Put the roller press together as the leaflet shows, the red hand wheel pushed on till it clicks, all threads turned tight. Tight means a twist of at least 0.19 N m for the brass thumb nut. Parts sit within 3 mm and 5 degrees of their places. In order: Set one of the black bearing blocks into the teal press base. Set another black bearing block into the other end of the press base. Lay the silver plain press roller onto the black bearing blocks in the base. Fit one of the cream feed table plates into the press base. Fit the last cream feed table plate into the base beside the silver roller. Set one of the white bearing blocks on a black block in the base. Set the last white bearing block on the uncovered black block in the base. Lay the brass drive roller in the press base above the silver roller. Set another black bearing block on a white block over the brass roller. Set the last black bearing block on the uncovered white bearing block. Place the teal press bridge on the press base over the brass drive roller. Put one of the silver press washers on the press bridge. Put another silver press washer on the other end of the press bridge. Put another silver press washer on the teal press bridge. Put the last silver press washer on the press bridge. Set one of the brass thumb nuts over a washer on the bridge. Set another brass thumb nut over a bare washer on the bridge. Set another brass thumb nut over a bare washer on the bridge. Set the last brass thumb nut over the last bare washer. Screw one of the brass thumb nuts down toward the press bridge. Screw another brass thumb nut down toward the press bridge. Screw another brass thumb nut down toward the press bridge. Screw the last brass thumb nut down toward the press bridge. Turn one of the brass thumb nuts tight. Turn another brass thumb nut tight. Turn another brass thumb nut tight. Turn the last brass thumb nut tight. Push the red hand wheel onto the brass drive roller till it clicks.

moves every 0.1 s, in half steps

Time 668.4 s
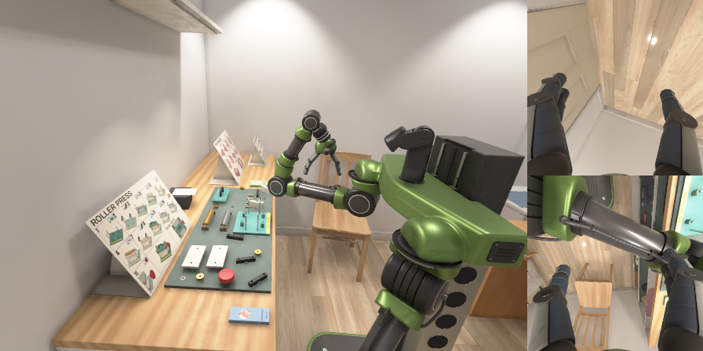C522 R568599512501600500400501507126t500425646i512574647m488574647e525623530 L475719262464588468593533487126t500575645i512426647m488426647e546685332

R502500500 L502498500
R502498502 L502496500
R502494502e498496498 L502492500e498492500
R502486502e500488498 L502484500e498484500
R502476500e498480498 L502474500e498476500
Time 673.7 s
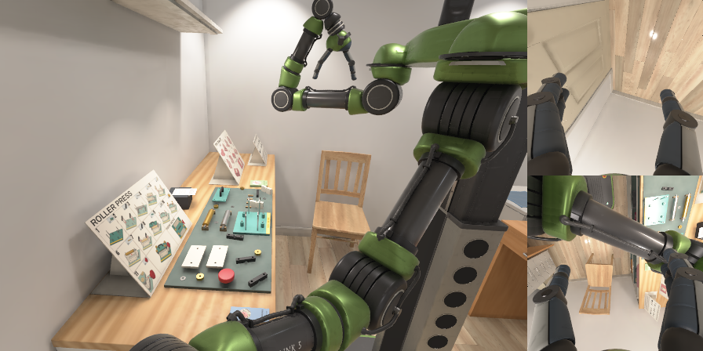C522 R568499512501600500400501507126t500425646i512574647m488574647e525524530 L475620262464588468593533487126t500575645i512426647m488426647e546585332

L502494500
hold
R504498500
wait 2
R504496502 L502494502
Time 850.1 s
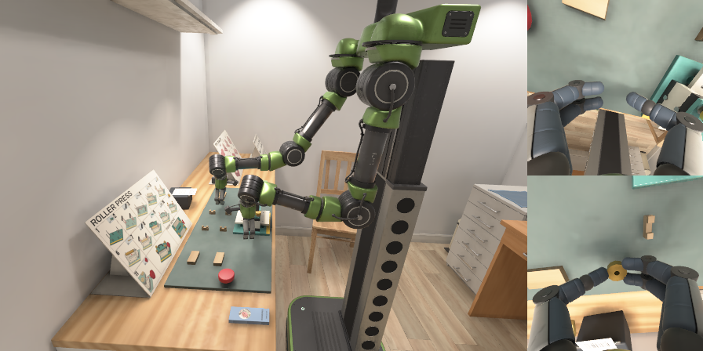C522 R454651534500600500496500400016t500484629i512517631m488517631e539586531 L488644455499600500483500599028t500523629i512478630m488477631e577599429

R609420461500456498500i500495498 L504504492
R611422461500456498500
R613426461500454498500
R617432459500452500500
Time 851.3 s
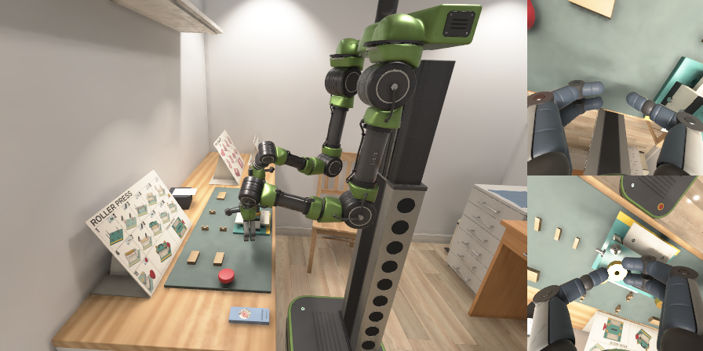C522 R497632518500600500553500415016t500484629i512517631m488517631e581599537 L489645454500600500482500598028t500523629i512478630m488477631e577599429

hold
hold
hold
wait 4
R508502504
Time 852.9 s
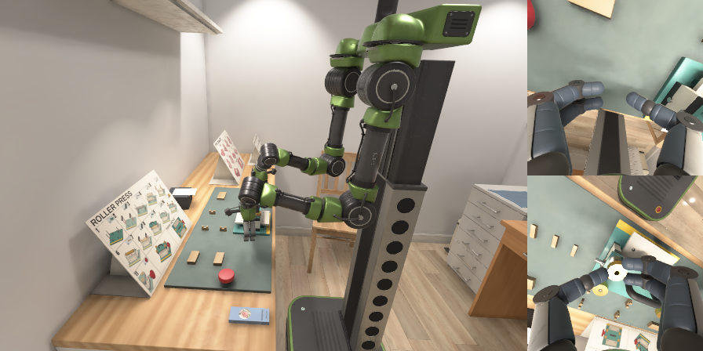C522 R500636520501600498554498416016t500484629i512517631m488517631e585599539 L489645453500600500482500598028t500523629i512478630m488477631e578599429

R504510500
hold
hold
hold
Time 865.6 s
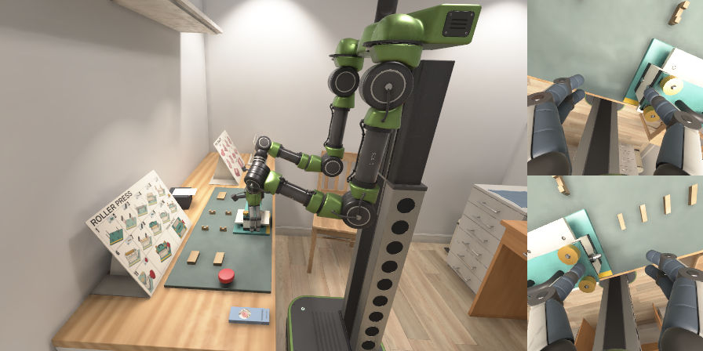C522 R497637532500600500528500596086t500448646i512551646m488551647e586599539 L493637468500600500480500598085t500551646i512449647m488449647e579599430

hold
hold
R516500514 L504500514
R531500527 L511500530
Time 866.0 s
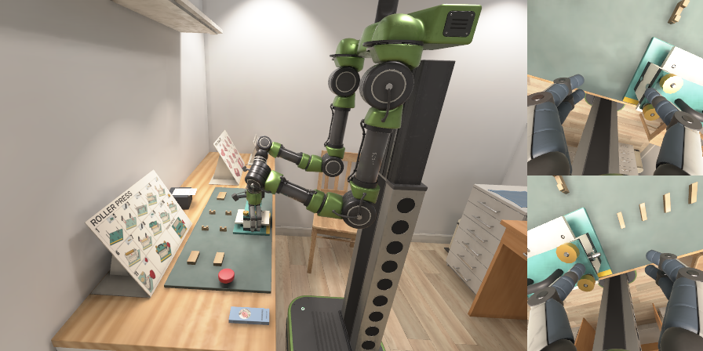C522 R498637533500600500528500596086t500448646i512551646m488551647e586599539 L493637468499600500480500598086t500552646i512449647m488449647e579599430

R547500529 L523500543
R553498520 L537498547
R558498498 L549498537
R557498474 L557498520
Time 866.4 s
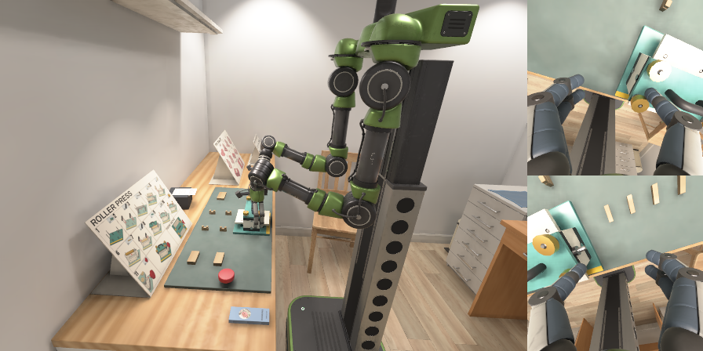C522 R504637537500600499529501596083t500451646i512551646m488551647e593599538 L497637475500600500480500598086t500552646i512449647m488449647e581599429

R537498455 L556498496
R512500444t500495500 L547500475
R482500448t500494499 L527500457
R461500461t500493499 L504500448t500498500
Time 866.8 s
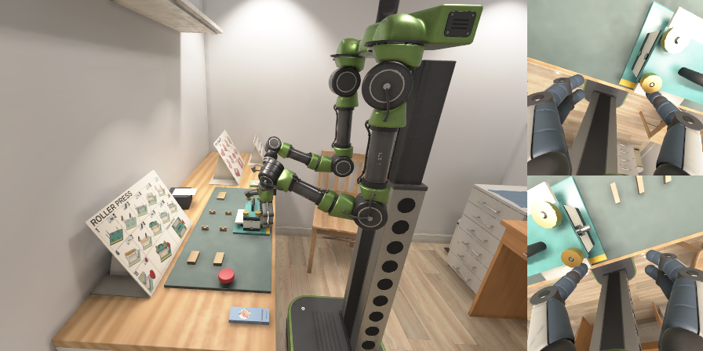C522 R508637530500600500528500596083t500451646i512551646m488551647e596598538 L505637473499600500480500598087t500553646i512449647m488449647e588599427

R449498483t500494499 L481500453
R446498508t500496500 L461500465t500497500
R459500529 L448500486t500497500
R475500545 L442500510
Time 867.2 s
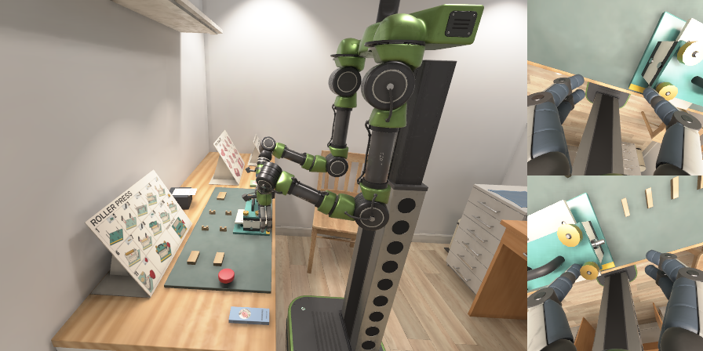C522 R502637529500600500528500596090t500444645i512551646m488551647e589599539 L503637468500600501481499598083t500549646i512449647m488449647e586599428

R501500548t500503500 L457500531
R525500545t500504500 L477498549t500505500
R545500529t500505500 L508498552t500507500
R558498506t500507501 L531498547t500508500
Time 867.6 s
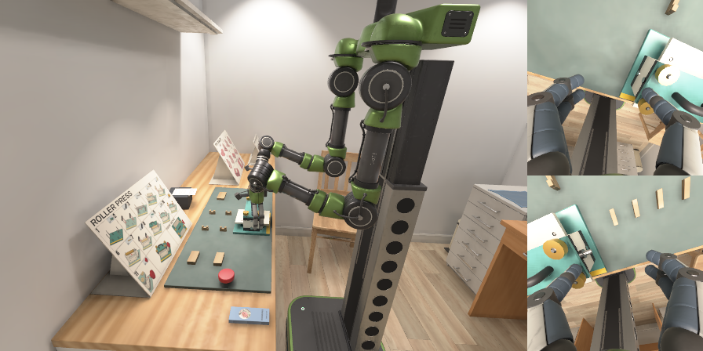C522 R501637536499600500529501596090t500444645i512551646m488551647e590599539 L496637472500600500480500598082t500548646i512449647m488449647e581599429

R559498480t500506501 L549498529
R551500456 L558498506t500504499
R520498445 L549498479t500501500
R490500444t500496500 L531500461t500498500
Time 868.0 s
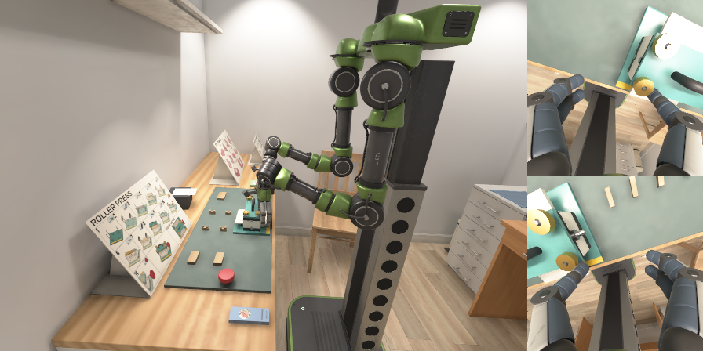C522 R508637534500600499529501596080t500453646i512551646m488551647e597598538 L503637476499600500480500598089t500555645i512449647m488449647e586599427

R465500459t500494499 L505500452
R449500477t500493499 L485502452
R444500504t500493499 L465500463t500497500
R451500525t500497500 L449500479t500496500
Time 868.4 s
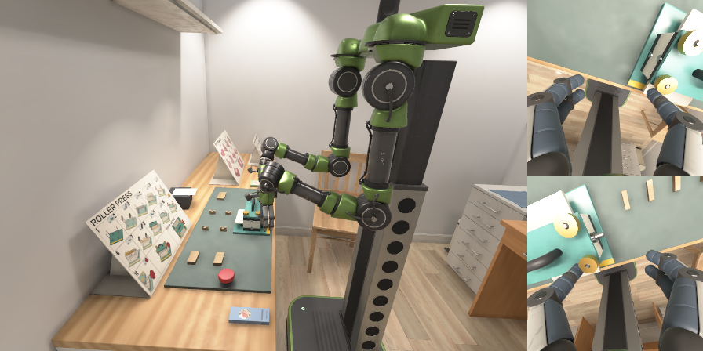C522 R505637528500600500527500596087t500446645i512551646m488551647e592599539 L505637469500600501481499598088t500554645i512449647m488449647e589599427

R471500543 L440500504
R491500550t500502501 L451500527
R519500545t500504501 L473498545t500504500
R543498533t500504501 L500498554t500506500
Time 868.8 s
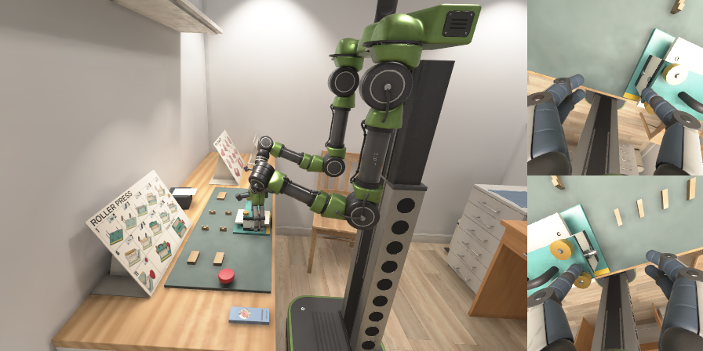C522 R500637534500600499528500596090t500443645i512551646m488551647e588599539 L496637470500600501480499598081t500547645i512449647m488449647e581599429

R556498510t500505500 L527498547t500507500
R560498486t500505500 L545498535
R551500460t500502500 L556498510t500505500
R524498447 L554498484t500502500
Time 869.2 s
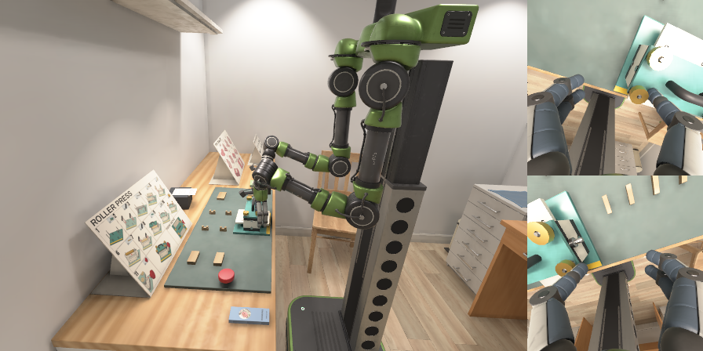C522 R507637535500600499529501596081t500452646i512551646m488551647e596599538 L501637476499600500480500598088t500554646i512449647m488449647e584599428

R494500444t500496500 L535500463t500499500
R469500453t500494499 L513500452t500498500
R451500473t500492499 L489500452t500497500
R442498496t500492499 L469500459t500496500
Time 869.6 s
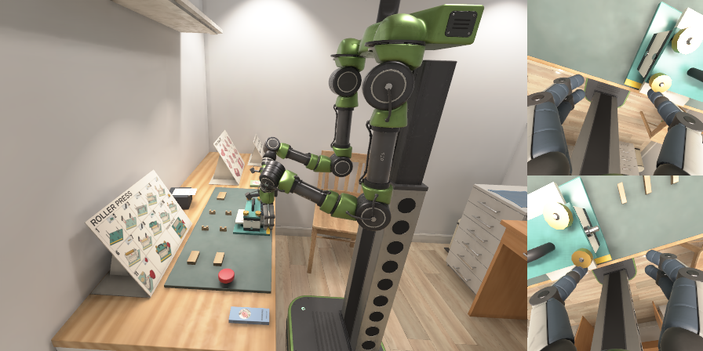C522 R506637528500600500527500596085t500449645i512551646m488551647e594599539 L506637470499600501480499598089t500555645i512449647m488449647e589599427

R449498522t500496500 L451500477t500495500
R465500539 L440500498
R489500548t500502500 L451500523
R515500548t500503500 L469498543t500504500
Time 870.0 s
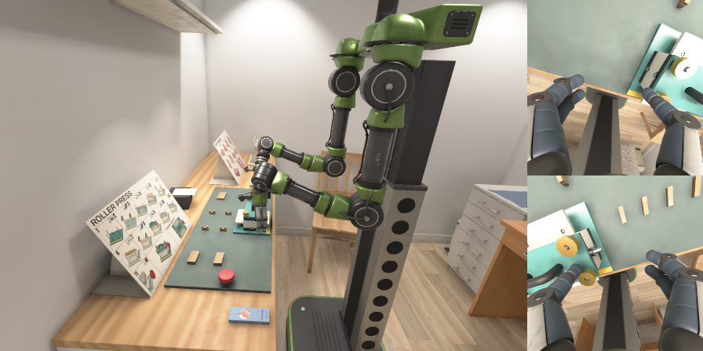C522 R499637532500600500528500596090t500444645i512551646m488551647e588599539 L498637468500600501481499598081t500547645i512449647m488449647e583599428

R539498533t500504500 L496498552t500505500
R555498516 L521498549t500506500
R562498490t500504501 L541498537t500506500
R569500468t500503501 L557498516t500505500
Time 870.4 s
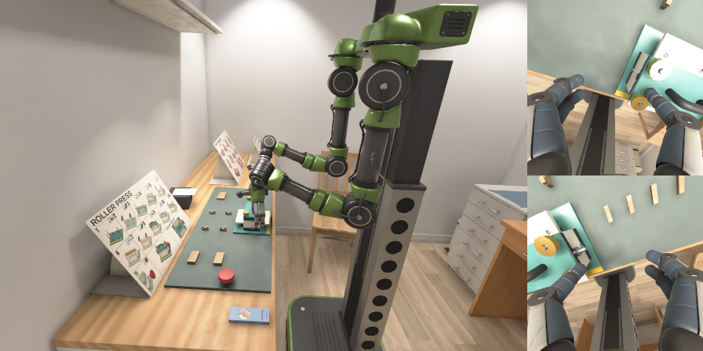C522 R503637537499600500530500595084t500449645i512551646m488551647e593599538 L497637475500600500480500598085t500551646i512449647m488449647e582599429

R547500451 L562498490
R518500443t500496500 L553498474
R488500446 L526500491t500499500
R469500457 L497500518t500498500
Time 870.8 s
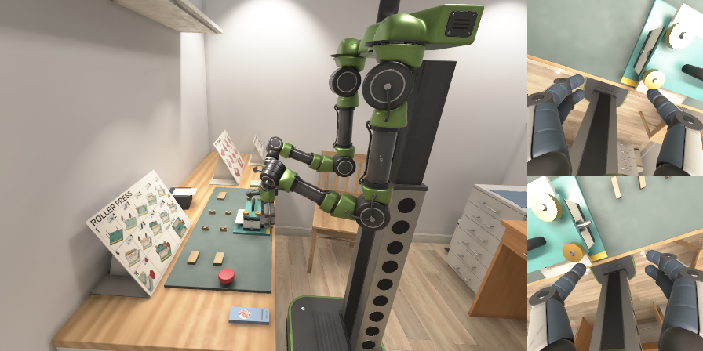C522 R510637530500600500528500596085t500449646i512551646m488551647e598598538 L506637474499600500480500598088t500555646i512449647m488449647e589599426

R457500475 L469500531
R456500491 L453500525t500498500
R466498499 L460498513
L478498505
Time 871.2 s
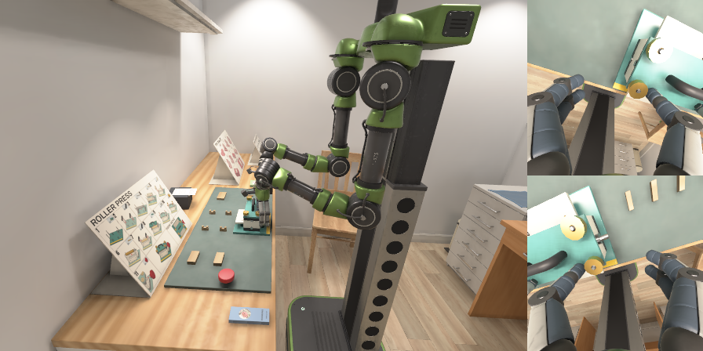C522 R504637526500600500528500596086t500448646i512551646m488551647e592599539 L501637477500600500480500598086t500553646i512449647m488449647e583599428

hold
hold
hold
hold
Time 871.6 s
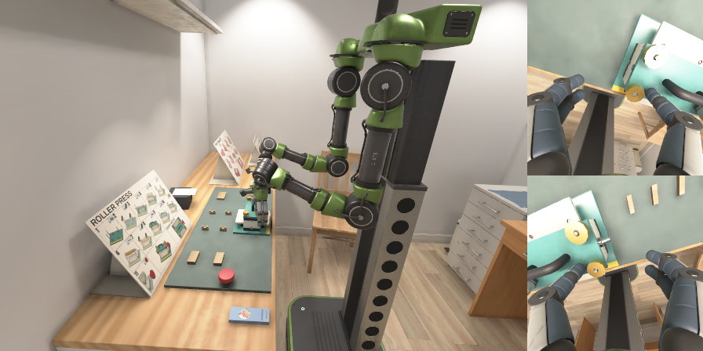C522 R502637526500600500528500596086t500448646i512551646m488551647e591599539 L500637478499600500480500598086t500552646i512449647m488449647e582599429

hold
hold
hold
hold
hold
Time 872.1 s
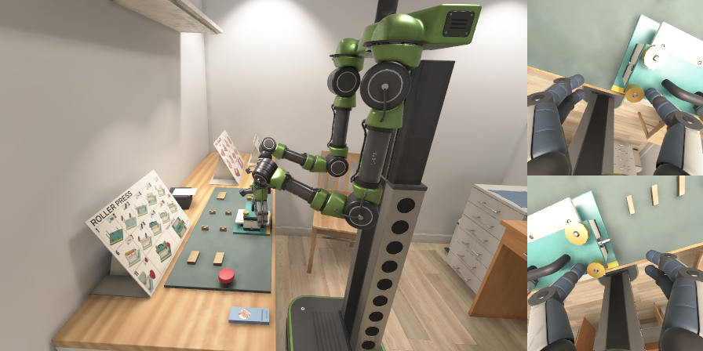C522 R502637526500600500528500596086t500448646i512551646m488551647e591599539 L499637478499600500480500598086t500552646i512449647m488449647e582599429

hold
R502500500
L504500498
R502500500502500500500 L520500491
R500500500 L535498481
R488500506 L541498467
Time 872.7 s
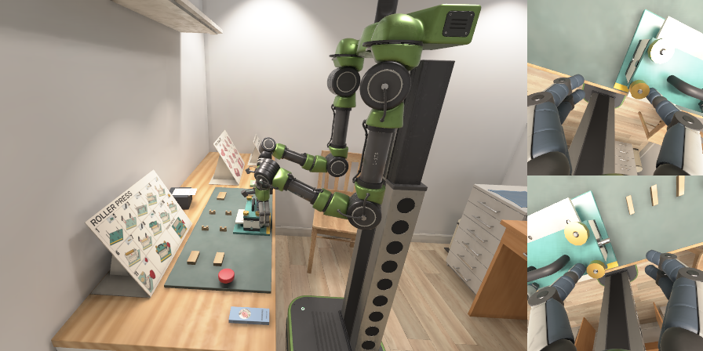C522 R502637526500600500528500596086t500448646i512551646m488551647e591599539 L501637477500600500480500598086t500552646i512449647m488449647e584599428

R474498515 L533498455
R473498529 L511500450
R475498535 L488500448
R472500517 L465500461t500495501
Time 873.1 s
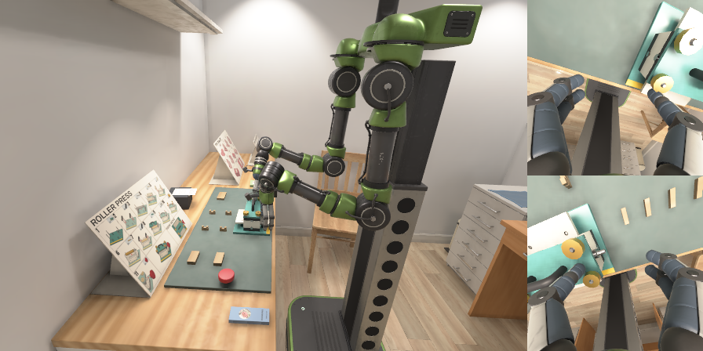C522 R498637530500600500528500596086t500448646i512551646m488551647e587599539 L505637470500600501481499598090t500556645i512449647m488449647e589599427

R464498491 L447498478t500494501
R451500479 L438500502t500496500
R443500484 L447502526
R446500504 L467500549t500505499
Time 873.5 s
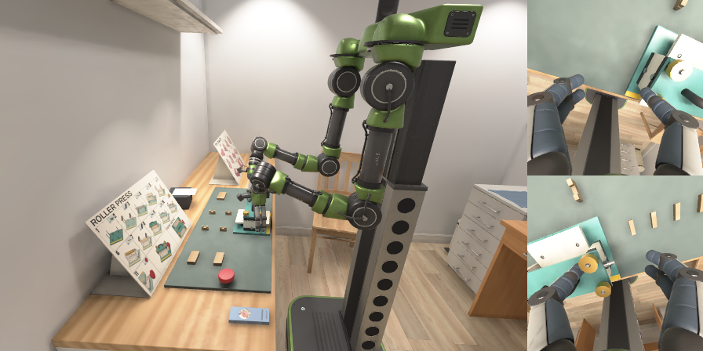C522 R491637528500600501528499596087t500447646i512551646m488551647e581599540 L497637469500600501481499598079t500545646i512449647m488449647e583599429

R457498525 L486498556t500507500
R479498543 L493498534t500509500
R502498552 L490498498t500508500
R521498545 L475498467500500500500t500503500
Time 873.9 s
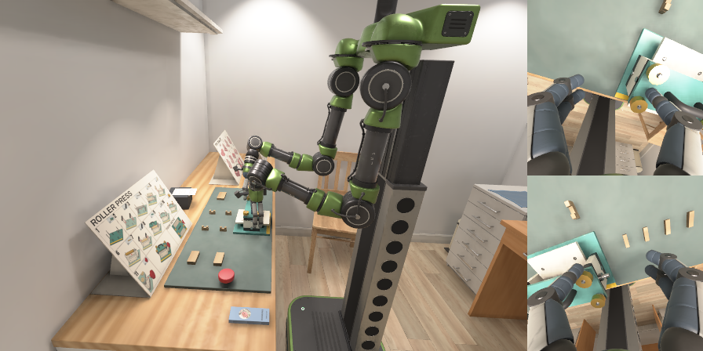C522 R487637534500600500528500596089t500445645i512551646m488551647e575599541 L495637474500600500480500598087t500553646i512449647m488449647e579599430

R539498533 L463498453t500500499
R550498509500500500500t500504500 L451498461t500498500
R556500486 L445498478
R547502463 L430496500
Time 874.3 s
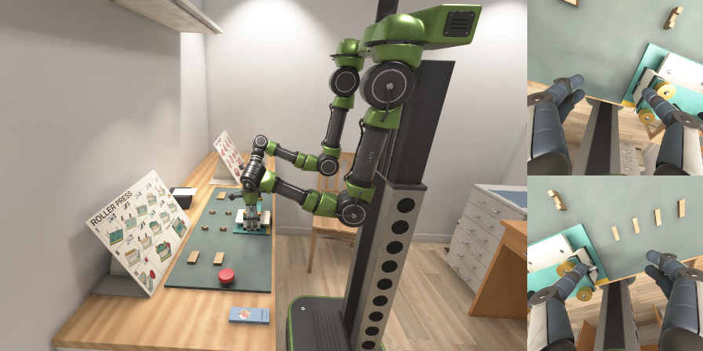C522 R494637536500600500529500596082t500452646i512551646m488551647e581599540 L489637468500600500482500598080t500547646i512449647m488449647e575599431

R523502449 L435498524
R496502442t500495500 L453500545t500508500
R476500443t500492499 L484502557t500508499
R463498459t500490499 L516500552
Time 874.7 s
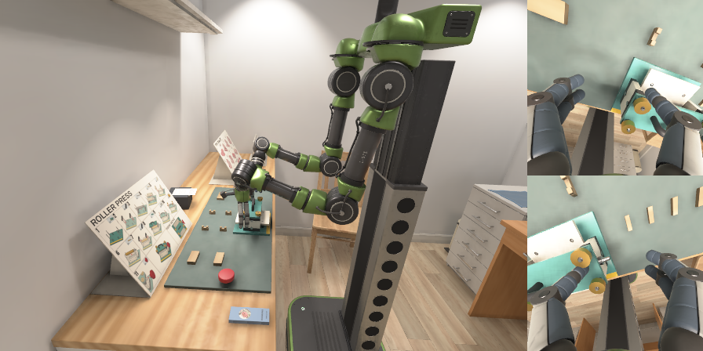C522 R494637528500600500528500596083t500451645i512551646m488551647e583599540 L482637475500600500480500598087t500553646i512449647m488449647e567598433

R459496479t500491499 L535498537t500501500
R474498493 L535498521t500499500
Rt500500501
Rt500502501 L512498504
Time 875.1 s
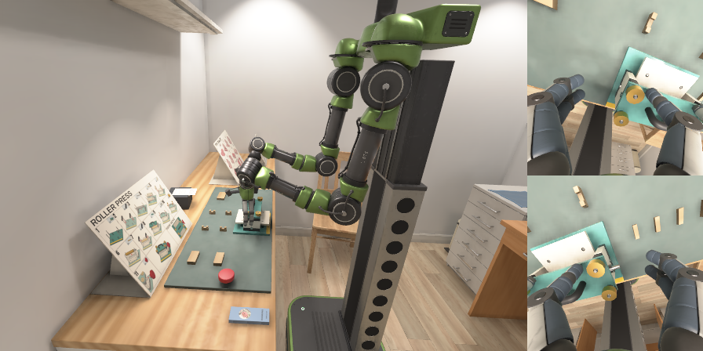C522 R489637527500600500528500596088t500445645i512551646m488551647e579599540 L486637478500600500480500598087t500553645i512449647m488449647e570598433

Rt500503501 Lt500499500
Rt500502500
hold
hold
hold
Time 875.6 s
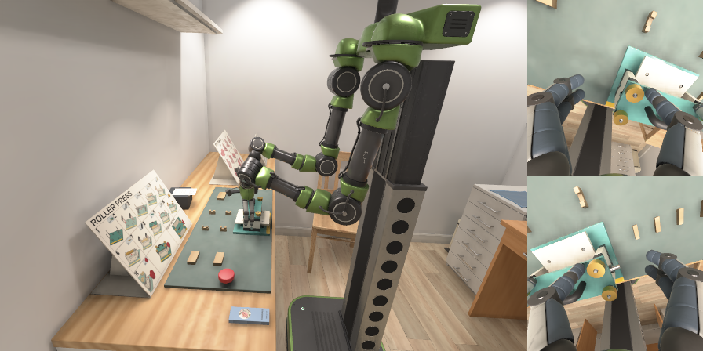C522 R489637527500600500528500596086t500448646i512551646m488551647e578599540 L486637478500600500480500598086t500552645i512449647m488449647e570598433

R502498500
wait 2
R500498494500496500500t500505500i500495500m500495500 L502496506500494500500t500495500i500505500m500504500
R498496488500490500500t500509500i500490500m500491500 L502494512500486500500t500491500i500509500m500509500
R496496484500484500500t500503500i500497500m500498500 L503494518500478500500t500494500i500505500m500506500
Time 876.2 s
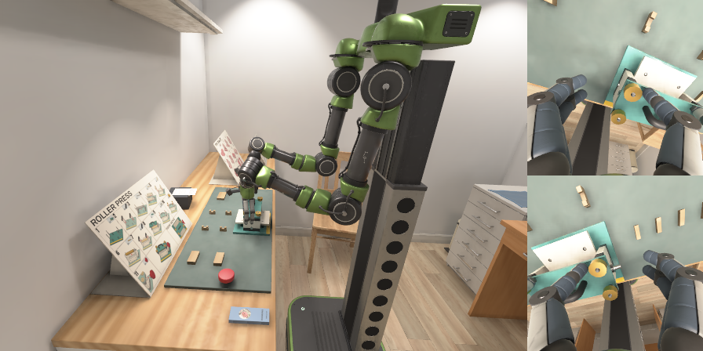C522 R489637526500600500527500596079t500452646i512547646m488547647e578599540 L486636479500600500477500597079t500548645i512453647m488452647e570598433

R493496482500478500500t500511500i500491500m500492500 L503496520500470500500t500493500i500505500m500505500
R495498482500474500500t500506500 L503498520500464500500t500497500i500503500
R495498482500470500500t500512500i500488500m500488500 L501498520500456500500t500489500i500511500m500511500
R497498480500466500500t500512500i500488500m500488500 L499498518500452502500t500488500i500512500m500512500
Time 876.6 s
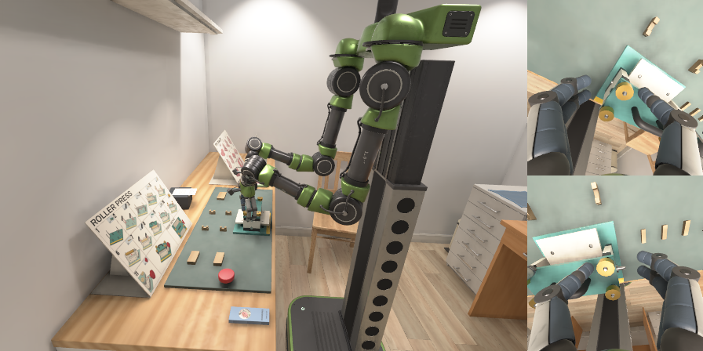C522 R488637524500600500514500599061t500461646i512538646m488539647e575598540 L486636482500600500460500592066t500542645i512459647m488458647e571599433

R497498480500462500500t500512500i500488500m500488500 L497498518500448502500t500488500i500512500m500512500
R499498480500458500500t500512500i500488500m500488500 L494498516500444502500t500488500i500512500m500512500
R501496482500458500500t500504499i500497500m500497499 L492496514500442500500t500488500i500512500m500512500
R504500486500468500500t500513496i500491498m500490497 L492498510500456500500t500488500i500512500m500513500
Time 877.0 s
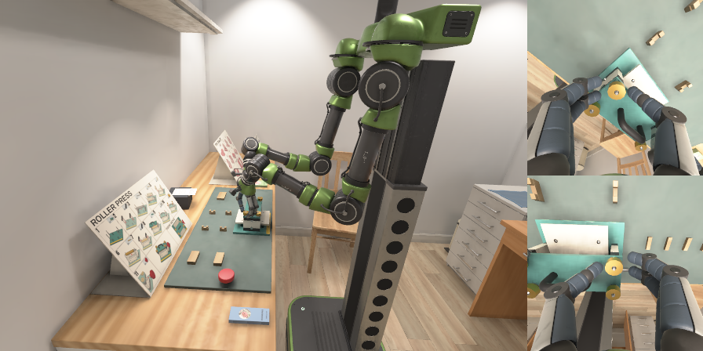C522 R487636520500600500490499600035t500474645i512526646m488527646e571598539 L485636485500600500433500574033t500524646i512475647m488475647e572599433

R506502492t500506500i500494500m500493500 L494502504t500488500i500512500m500513500
Rt500510501i500489501m500489501 Lt500497499i500503499m500503499
Rt500506502i500491501m500491501 Lt500489496i500509497m500509497
Rt500506499i500495499m500496499 Lt500481491i500515494m500516494
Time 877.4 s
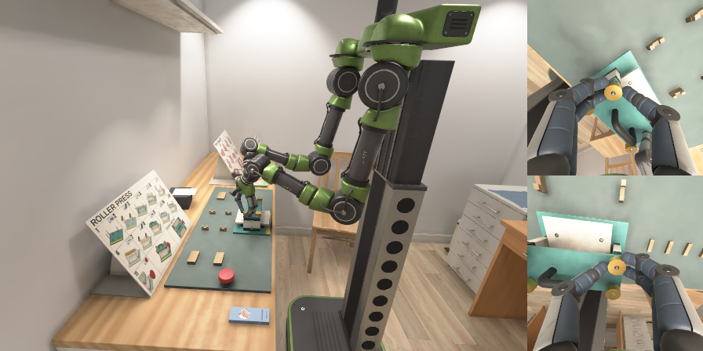C522 R488637520500600500485500599018t500483646i512517647m488518647e570598539 L484636485500600500427500569017t500517645i512483646m488482646e572599434

R502500500500504500500t500515493i500489495m500489495 L502500500500504502500t500474487i500520492m500521491
R502500500500524500500t500524486i500482491m500482491 L502498500500524500500t500478490i500516494m500519493
R502500500500548500500t500523487 L504498500500546500500t500484493i500512496m500515495
R502498500500566500500t500524488i500480492m500480492 L504498500500566500500t500483492m500516494
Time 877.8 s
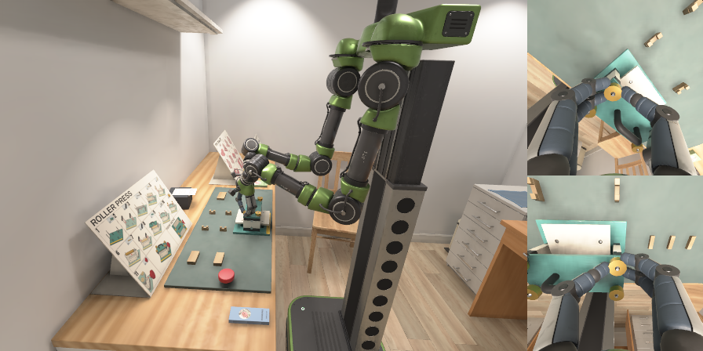C522 R487637519500600501499499600014t500485644i512516646m488516645e571598539 L484637485500600499437501578015t500516644i512485645m488483646e571599434

R502496500498576500500 L504498502502576500500t500480491i500514494m500517493
R502496500498578502500 L504498502502580500500t500477489i500516493m500519492
R502496500498580502500i500481492 L504498500502580500500t500476488i500517492m500520491
R502496500500580502500 L504498500502580502500m500520492
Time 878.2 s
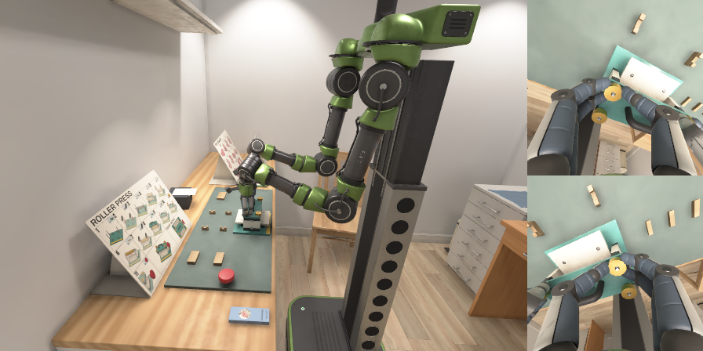C522 R487637520500600500534500594013t500485644i512515646m488516645e578599539 L484637486500600500469500595014t500516644i512486645m488483646e568598435

R502496500500580502500 L504498500502580500500i500517493
R502496498500580502500 L504498500500580500500
R502496498498582502500 L506496500500580500500
R502496498498582502500 L506498500500582500500
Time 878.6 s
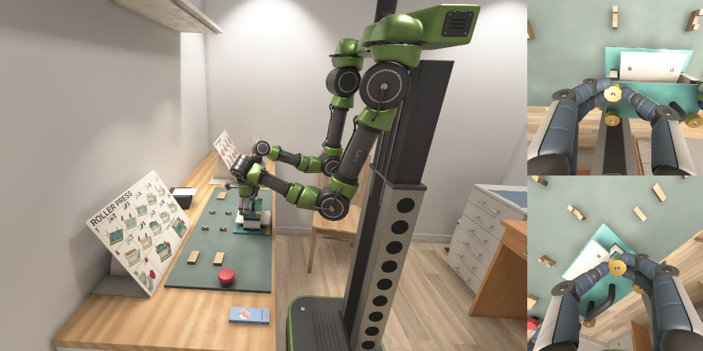C522 R487637520500600501574499567013t500485644i512515646m488516645e583599539 L485637486500600500517500599013t500515644i512487645m488483646e562597437

R502496498498578502500 L504498500500578500500
R502496498500556502500 L504496498502558500500
hold
R502496498500514502500
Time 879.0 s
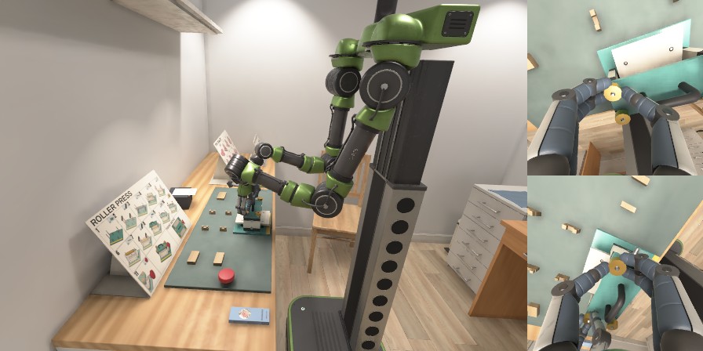C522 R487637520500600500590500543013t500485644i512515646m488515645e586599540 L485637486500600500544500590013t500515644i512487645m488484646e557596439

L502498498500506500500
hold
hold
Rt500518492i500485495m500486495 L502496498t500482492i500512495m500514494
R504494500t500506498i500495499m500495499 L502494496t500494498i500504499m500505499
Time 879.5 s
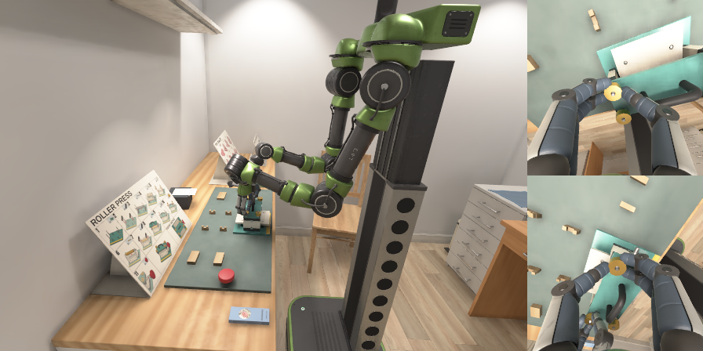C522 R487637520500600500591500542014t500485644i512515646m488516646e587599540 L485637486500600500546500589013t500516644i512486645m488484646e557595439

R504490500t500499500i500501500m500501500 L502490496t500501500i500499500m500499500
R504488500500494500500t500498500i500502500m500502500 L502488496500494500500t500502500i500498500m500498500
R502488500500466500500t500498499i500503499m500503499 L502488496500464500500t500503500i500497500m500496500
R502490500500430500500t500498499i500503499m500503499 L504492498500430500500i500497500
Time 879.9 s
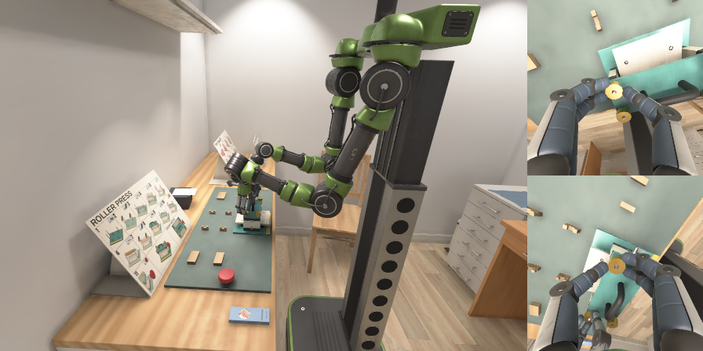C522 R487636520500600500589500546019t500482645i512518646m488518646e586599540 L485635486500600500542500591020t500519645i512484646m488482646e557596438

R502494500500402500500 L504496498500402500500
R502498500500388500500t500498500i500502500 L502498500500388500500t500500499
R502498498500382500500 L502498500502384500500t500500499
R500498498500380500500 L500500500502382502500
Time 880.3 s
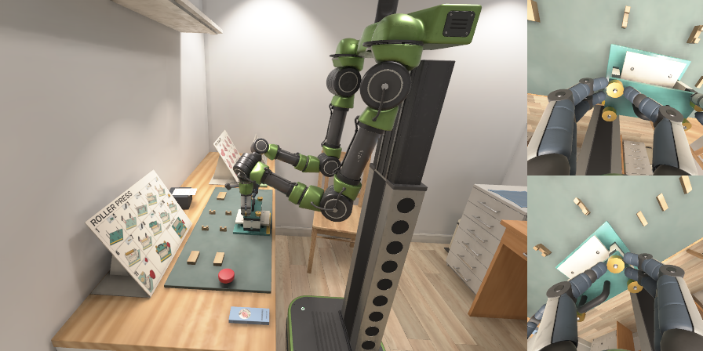C522 R487636520500600501552499586024t500480644i512520646m488520645e580599539 L485635485501600499487501599023t500520644i512482646m488480646e565597436

R500500498498380500500t500499501i500501501m500501501 L502502500502382502500t500501500i500498500m500499500
R502504498498386500500t500501501i500498501m500499501 L500504500502386502500t500499502i500502501m500503500
R504506498498416500500t500507501i500497501m500492501 L500506502502416502500t500503502i500503501m500504500
R504506498t500503501i500496500m500495501 L498506502t500503501
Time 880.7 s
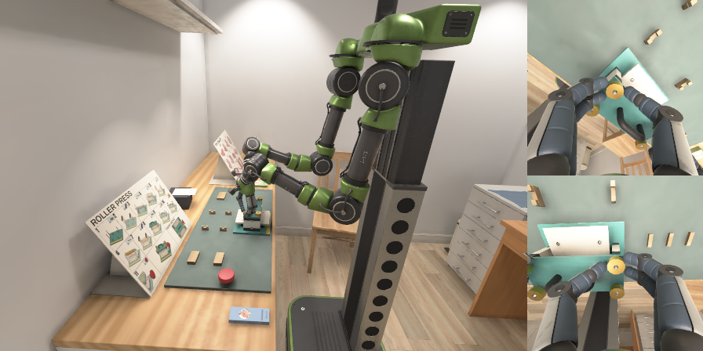C522 R487636520500600500494500600022t500481645i512519647m488519646e571598539 L485636485501600500434501575022t500521645i512482646m488481646e572599434

R504504498t500499500i500495500m500496500 Li500505500m500504500
Rt500497500i500498500m500501500 L500502500t500496499i500502499m500502499
Rt500511496i500492497m500492497 Lt500486496i500508497m500508497
R502502500500504500500t500521491i500485494m500484494 L500500500500504500500t500477492i500514494m500515494
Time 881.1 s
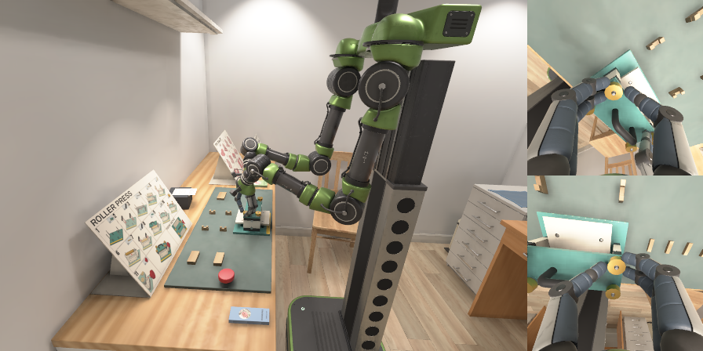C522 R488637520500600500485500599019t500481645i512517647m488517647e570598539 L485636485500600500427500569019t500519645i512485646m488482646e572599434

R502500498500528500500t500528487i500479491m500478491 L500500500500524500500t500475488i500519491m500520491
R502500500500554500500t500523489i500481492m500481492 L502498500500548500500t500478489i500519491m500521491
R500500500500576500500t500517493i500486495m500486495 L502498500500566502500t500478489i500520491m500522491
R500498500500588500500t500518492i500485494m500485494 L502498502500576502500
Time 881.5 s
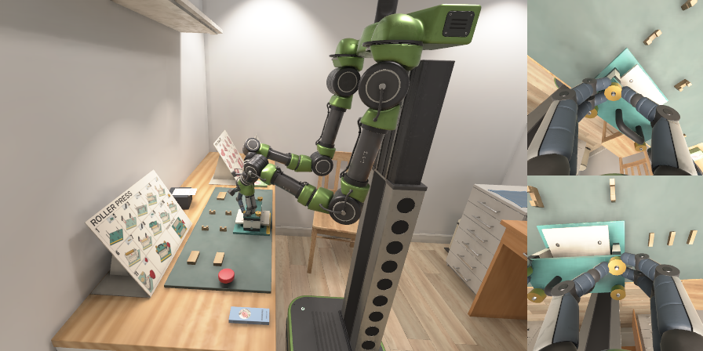C522 R488637520500600500507500600014t500485644i512516646m488515646e573598539 L484636485500600500441500581014t500516644i512486645m488483646e571598434

R500498498500592500500t500521490i500483493m500483493 L504498502500580500500m500521492
R500498498498594502500t500523489i500481492m500481492 L506498504500580500500i500514494
R500498498498594502500t500522489i500482492m500482492 L506498502500582500500
R500498498498592502500t500518492i500485494m500485494 L506498502502582500500
